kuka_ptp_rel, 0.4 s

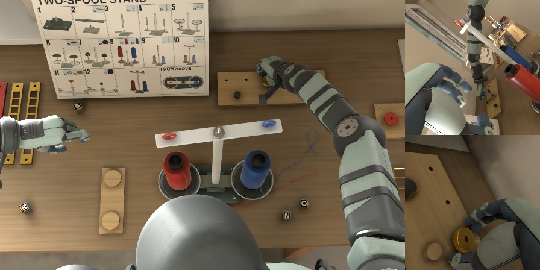R joints 72 12 50 37 13 -5 -62, 655 -151 785, 0 0 -100, 94 34 0, 43, tips 13 12 105, 20 67 106, 5 67 105, -8 34 55. L joints 134 92 45 111 45 -47 -128, 382 280 1072, 9 -41 -91, -19 89 -42, 23, tips 14 -14 91, 14 -64 91, 5 -36 62, -8 -34 55. Torso joints 822. Base. Camera 77 30 1935, 35 0 -94, -3 -100 -1

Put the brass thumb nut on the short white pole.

R: GRIP(27.9)
R: SET_thumb({thumb_x 0.1, thumb_y 5.4, thumb_z 0.0})
R: SET_index({index_x 0.0, index_y -7.8, index_z 0.0})
R: SET_middle({middle_x 0.0, middle_y -6.9, middle_z 0.0})
L: GRIP(23.6)
